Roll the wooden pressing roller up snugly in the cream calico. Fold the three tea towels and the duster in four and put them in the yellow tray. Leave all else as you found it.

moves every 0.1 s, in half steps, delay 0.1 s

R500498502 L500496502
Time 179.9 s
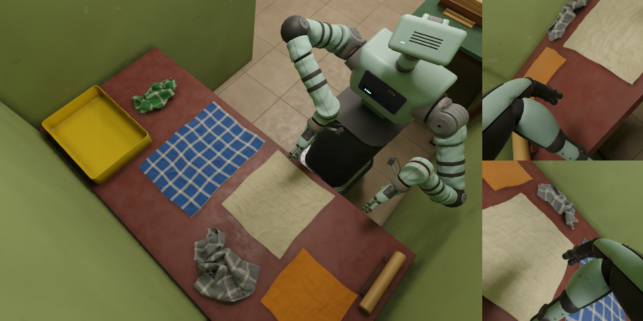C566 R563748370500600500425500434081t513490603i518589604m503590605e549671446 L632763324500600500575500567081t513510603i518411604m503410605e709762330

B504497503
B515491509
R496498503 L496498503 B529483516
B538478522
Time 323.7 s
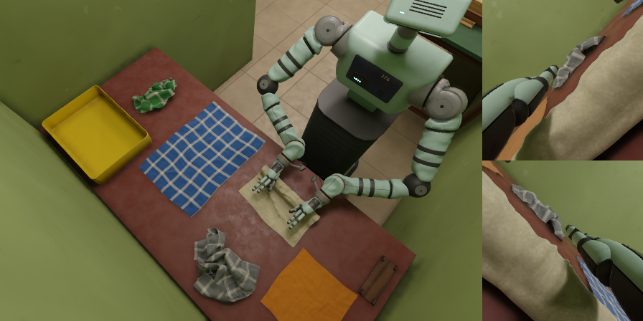C566 R532791349466589469435454440026t548587563i523620582m503629585e533739442 L564791314466588469565547560023t546413562i522382584m503371585e668747335

Rt499501500 L502506502
hold
hold
R500498502t499500500
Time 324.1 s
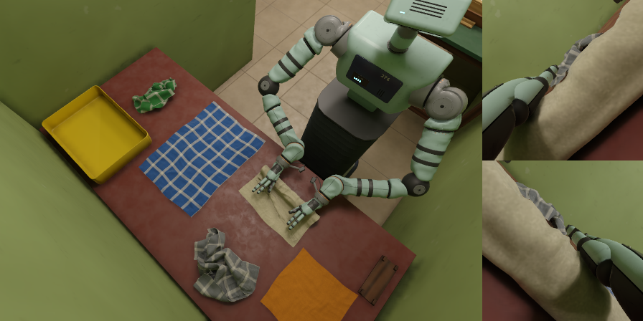C566 R532793349466589469435454440025t547587562i523620582m503629585e534740442 L564793314465588468565547560023t546413562i522382584m503371585e667748336

R500500502 L500498502
R500500502 L500500502
R500500502
R500502502
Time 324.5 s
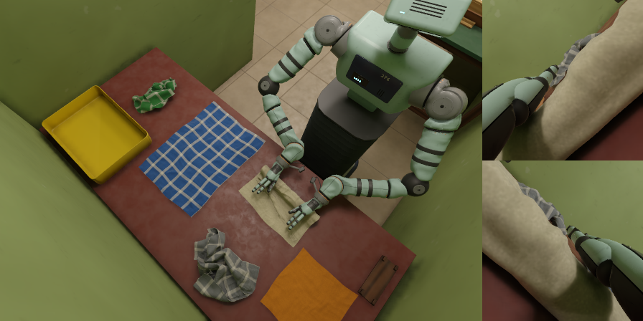C566 R532794349466589469435454440025t546587562i523620582m503629585e534740442 L564794314465588468565547560023t546413562i522382584m503371585e667748336

R500502502 L500498502
R500500502 L500500502
R502500502
R502502502 L502498502
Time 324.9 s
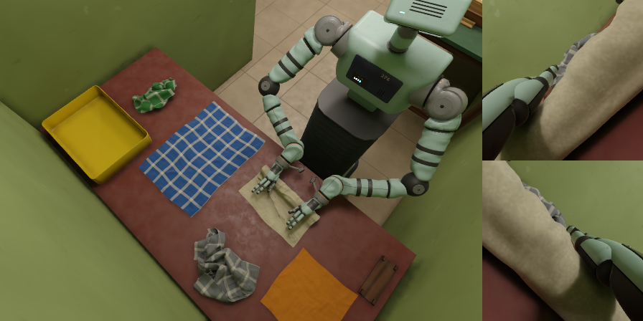C566 R532795349466589469435454440025t546587562i523620582m503629585e534740442 L564794314465588468565547560023t546413562i522382584m503371585e667748336

R500502502 L502498500
Rt501500500 L502500500
hold
Rt499500500
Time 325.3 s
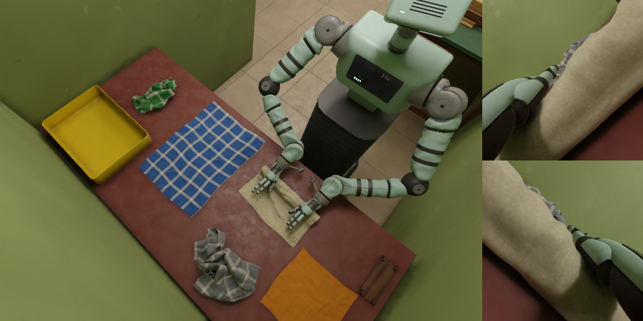C566 R532795349466589469435454440025t547587562i523620582m503629585e535741442 L565794314465588468565547560023t546413562i522382584m503371585e667748336

Rt499500500 L500498502
L500500502
Rt499500500
L500498502
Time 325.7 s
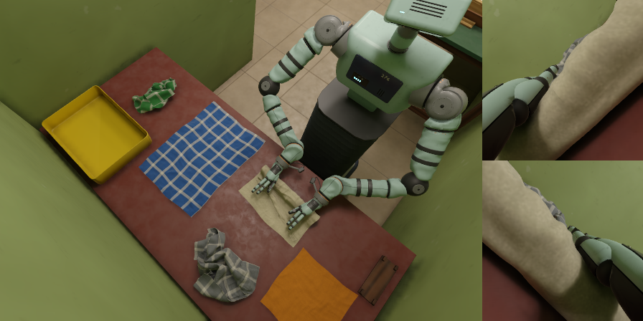C566 R532795349466589469435454440025t546587562i523620582m503629585e535741442 L565795314465588468565547560023t546412562i522382584m503371585e667748337

R502502500
Rt501500500
hold
hold
R500500502
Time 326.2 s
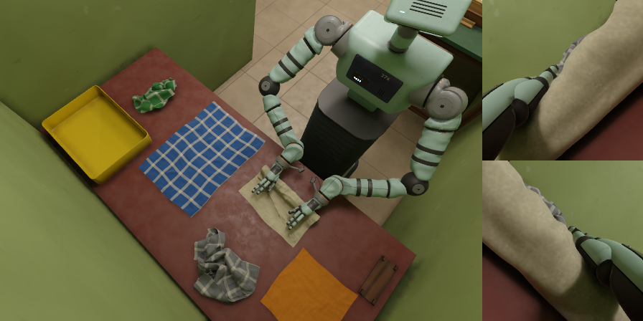C566 R532795349466589469434454440025t545588562i523620582m503629585e535741442 L565795314465588469565547560023t546412562i522382584m503371585e667748337

Rt501500500
hold
Rt501499500
hold
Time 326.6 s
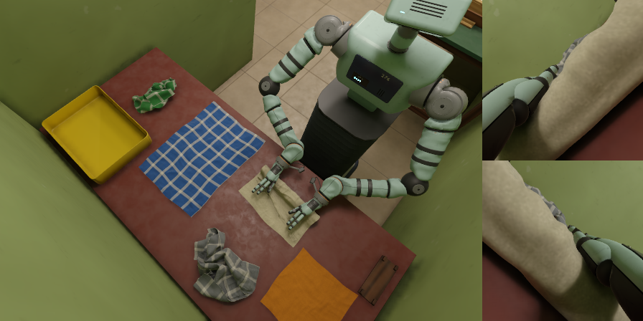C566 R532795349466589469435454440025t547587562i523620582m503629585e535741442 L565795314466588469565547560023t546412562i522382584m503371585e667748337

Lt501501500
Rt500500501
hold
hold
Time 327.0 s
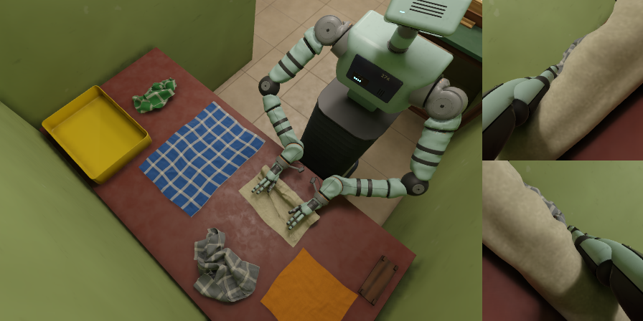C566 R532795349466589469435454440025t547587563i523620582m503629585e535741442 L564795314465588469565547560024t547413562i522382584m503371585e667748337

Rt500499500
Rt501499500
Rt501500500
L500502500t500499500
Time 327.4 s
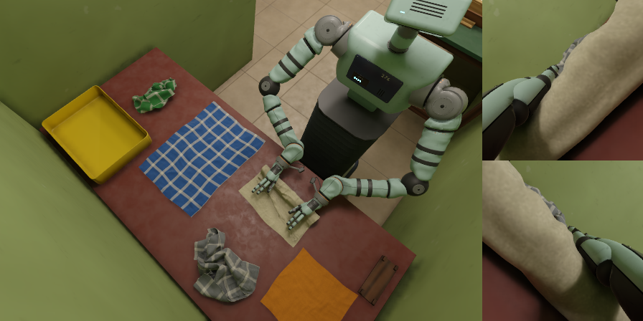C566 R532795349466589469435454440025t546587563i523620582m503629585e535741442 L564795314466588469565547560024t547413562i522382584m503371585e667748337

L500504500
Rt500500499 Lt497499500
L502500500t499500501
hold
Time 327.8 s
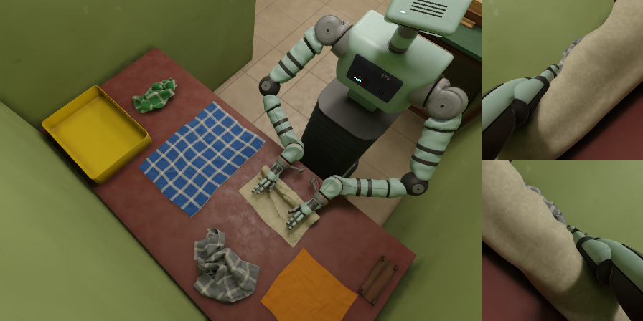C566 R532795349466589469435454440025t547587563i523620582m503629585e535741442 L564795314466589469565547560023t547413562i522382584m503371585e667748337

R502502500t499500500 L500500500
Rt501500500
Rt500500501
hold
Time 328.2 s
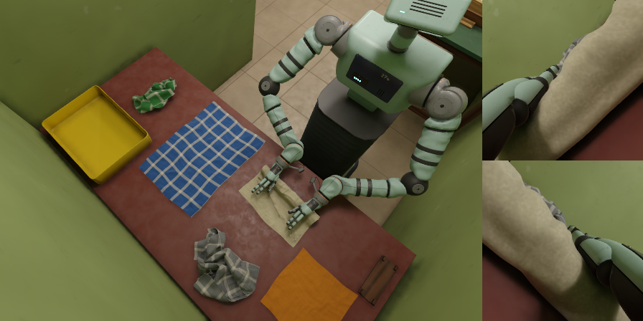C566 R532795349466589469434454440025t546587562i523620582m503629585e535741442 L564795315466589469565547560024t547413563i522382584m503371585e667748337

hold
Rt500499500
Lt501500499
hold
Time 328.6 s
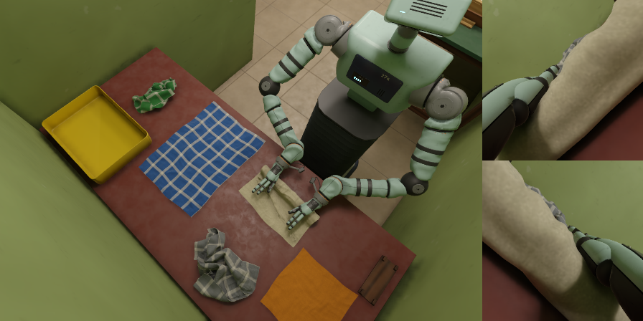C566 R532795349466589469434454440025t546587563i523620582m503629585e535741442 L564795314466589469565547560024t547413563i522382584m503371585e667748337

Rt503499500 Lt500500499
R503502504t506498500 L502500502
R507502507t499500500 L507500505
R512502510t501499500 L510500510t499500500
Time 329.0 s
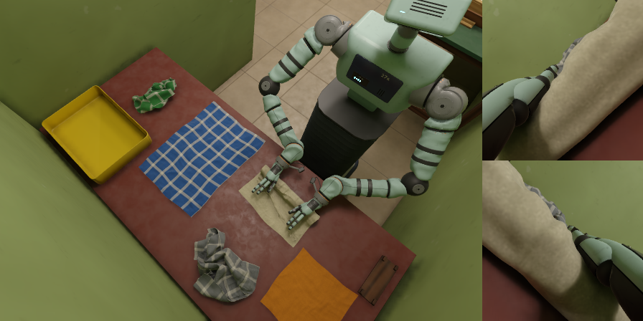C566 R533795350467589469434454440026t548586562i523620582m503629585e535741442 L565795315465589469565547560024t546413562i522382584m503371585e668748337

R515502514t500500499 L513500514t500500501
R515502514t501500500 L515500514
R515502514t495502500 L517500513t501500501
R515502516 L517500513
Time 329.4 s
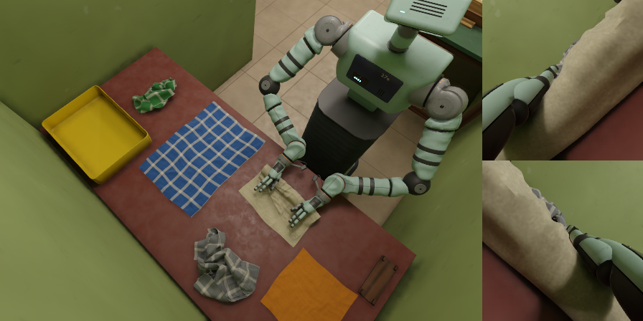C566 R535795352467589468434454440026t547587562i523620582m503629585e535742444 L567795317465589469565547560024t547413562i522381584m503371585e670749338

R515502516t499500500 L517502513t501501500
R515502516t497501500 L517500513t498499500
R515502516 L515500514t496499500
R515502516t497501500 L515502514t495498500
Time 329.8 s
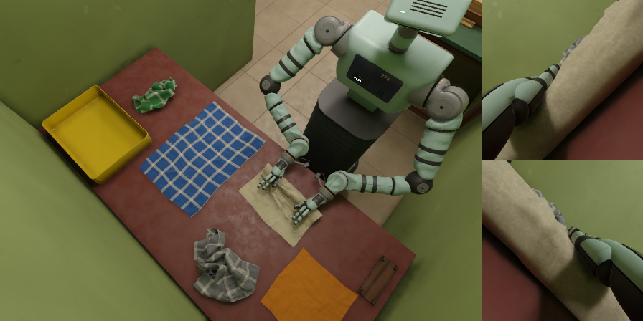C566 R539795355466589469435454440024t543588562i523620582m503629585e536745447 L571795320465588468565547560024t547413563i522381584m503371585e674751339

R515502516 L517500515t499500500
R513502516 L515500516t504501500
R513502516 L515500514
R515500516t499500501 L515500516t504501500i500498497
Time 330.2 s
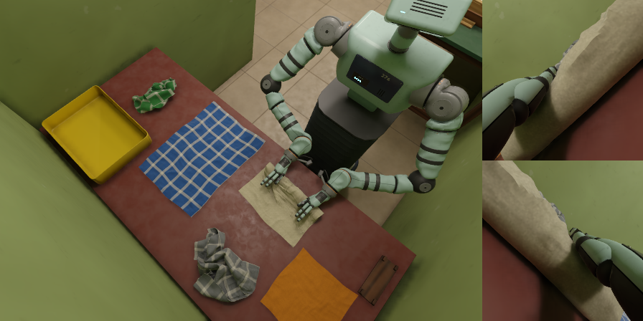C566 R542795358466589469435454440023t541589562i523620582m503629585e537746449 L574795323465588469565547560023t544412563i522381584m503371585e677752340

R515500516 L515500516
R515502516 L517500515t502501500
R515502516 L517500515t501501500
R515502516 L515500516
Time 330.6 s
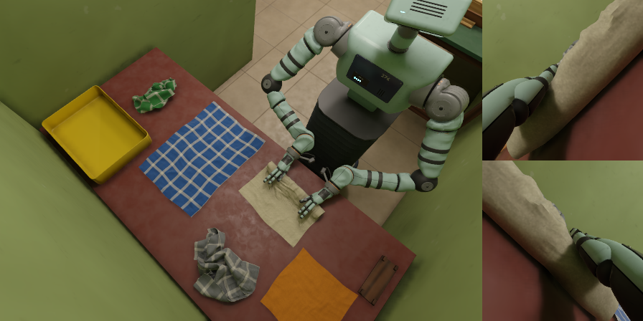C566 R545795361466589468435454440023t540589562i523620582m503629585e538748451 L577795326465588469565547560024t548413562i522381584m503371585e680753342

R515502516 L515502514t501501501
R515502516 L515502514
R515502516 L515500516t503502502
R515502516t500499502 L515500514t500501502
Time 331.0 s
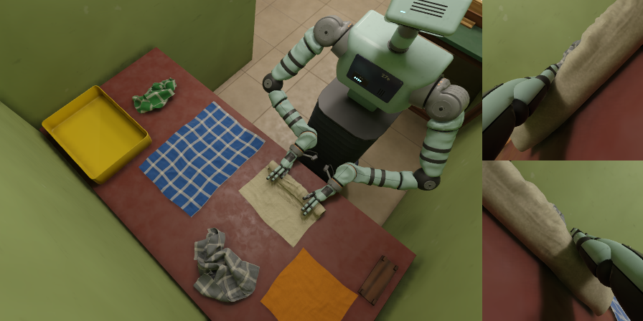C566 R549795364466588468435453440023t540590561i523620582m503629585e540750454 L581795329465588469565547560024t548413561i522381584m503371585e684754344

R513502516 L515500514
R513502514t501498502 L515502514
R510502512t501498502 L512500510t498500501
R508502509 L507500507
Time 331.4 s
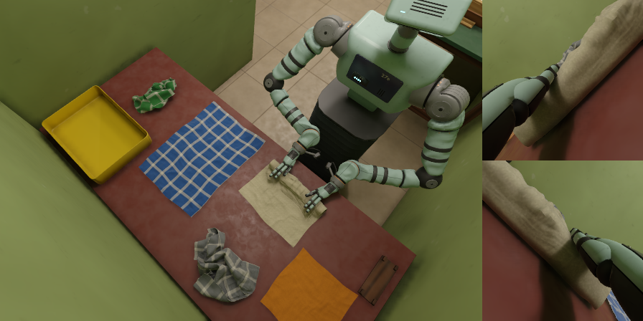C566 R552796367466588468435453440023t540589562i523620582m503629585e541752456 L584795332465588468565547560024t548413562i522381584m503371585e687755346

L503500504
Lt499500502
Lt498500502
Lt499500502
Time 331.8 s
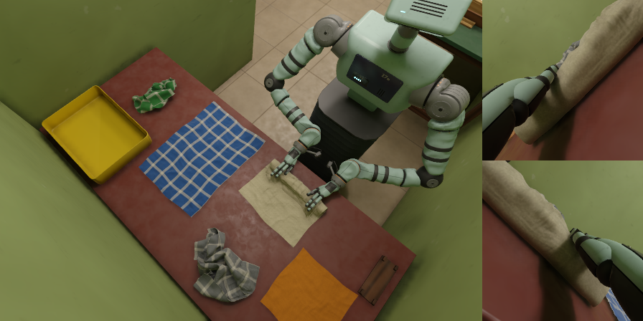C566 R553796368466588468435453440024t540589562i523620582m503629585e542752457 L585795333465588468565547560024t547413562i522381584m503371585e687755346

hold
Lt499501502
Lt500501502
hold
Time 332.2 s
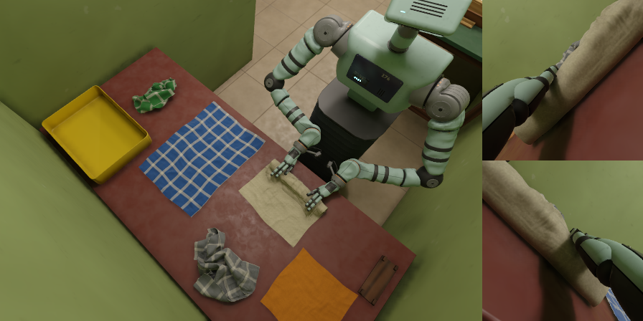C566 R553796368466588468435453440024t540589562i523620582m503629585e542752457 L585795333465588468565547560024t546413563i522381584m503371585e687755346

Rt501498503
Lt501501501
R503502504 L504500501
R507502507 L507500507
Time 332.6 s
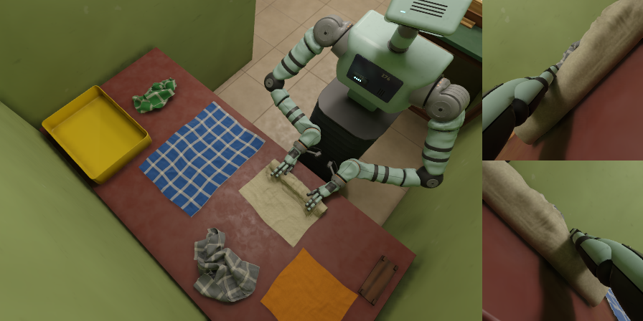C566 R553795368466588468435453440024t540589562i523620582m503629585e542752457 L585795333465588468565547560024t547413563i522381583m503371585e688755346

R510502510 L510500510
R513502514 L514500512
R515502516 L515500514
R515502516 L515500514
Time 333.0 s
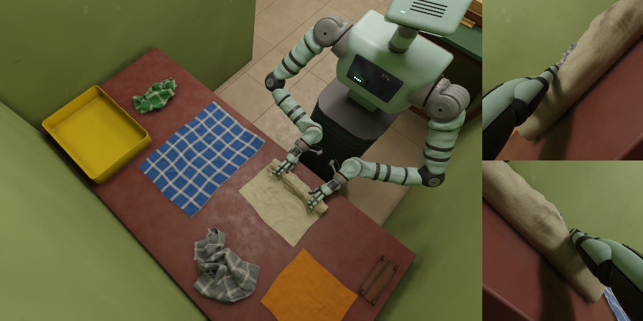C566 R555795370466588468435453440024t540588562i523620582m503629585e543753458 L587795335465588468565547560024t547413562i522381583m503371585e690755347

R515502514 L515500514
R515502514 L515500516
R515502516t501499501 L515500516
R515502516 L515500514t500499499i501499498
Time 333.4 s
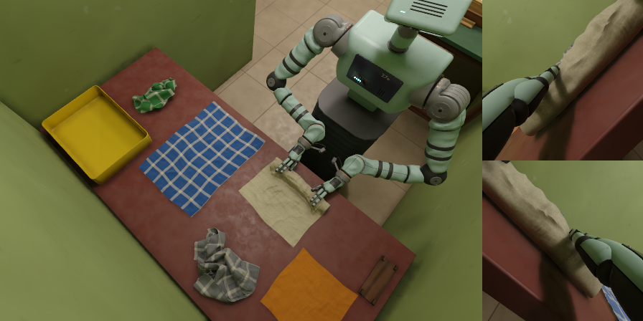C566 R558796373466588468435453440024t540588563i523620582m503629585e545755461 L591795338465588468565547560025t547413564i522380582m503371585e693756350

R517500515t502499500 L517500513i501499497
R517500513t501500500 L517500515i501499497
R512502512t504500499 L515502514t501500500i501499497
R510502510t504500499 L510500510t499500500i501499497
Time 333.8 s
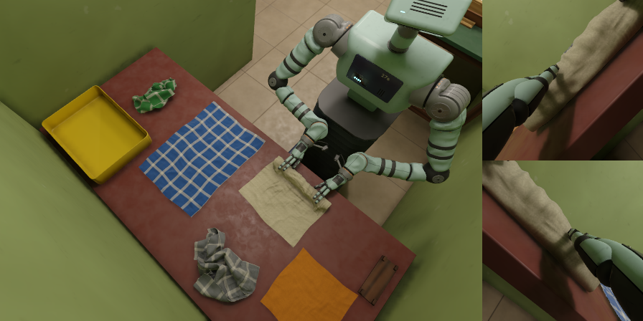C566 R561796376466588469435453440026t542587564i523622580m503629585e547757463 L594796341465588468565547560025t547413563i522378580m503371585e696756352

R507500507 L507500507t499500500i501499497
R503500504i499497503 Lt498499500i501500497
Rt501500500m500499501 Li501499496
Li500500499
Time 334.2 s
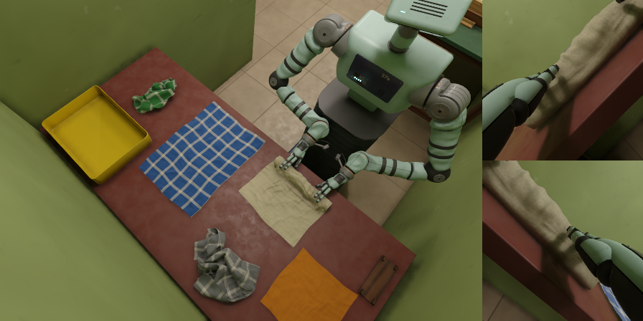C566 R563796377465588468435453440026t546587563i523622579m503630585e548757464 L595796342465588468565547560025t547413563i523378579m503371585e697756353

Ri499496504 Li499502503
Ri500497503m501499501 Lt501500500i499500502
Ri500497504 Li499502503
Ri500498503 L500500502
